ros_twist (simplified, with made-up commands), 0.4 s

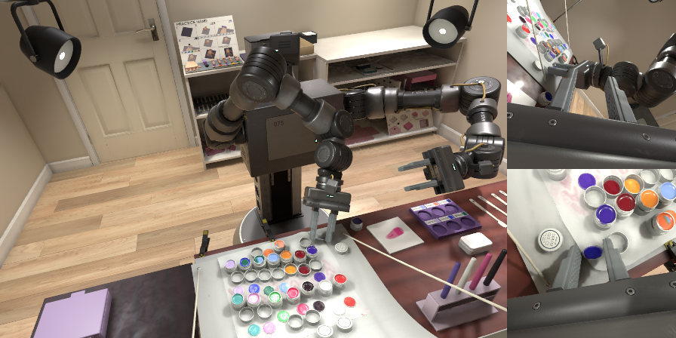R 531 -92 21, 49 -36 -79, -30 -92 24, 31. L 542 125 156, -3 -100 0, -71 2 71, 38. Base. Camera 1029 -355 623, -81 17 -57, 26 96 -8

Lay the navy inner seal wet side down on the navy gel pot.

right_twist: {linear: {x: 0.000, y: 0.000, z: 0.000}, angular: {x: 0.00, y: 0.00, z: 0.00}}
right_gripper: {position: 0.024}
left_twist: {linear: {x: 0.000, y: 0.000, z: 0.000}, angular: {x: 0.00, y: 0.00, z: 0.00}}
left_gripper: {position: 0.038}
cmd_vel: {linear: {x: 0.000, y: 0.000}, angular: {z: 0.000}}
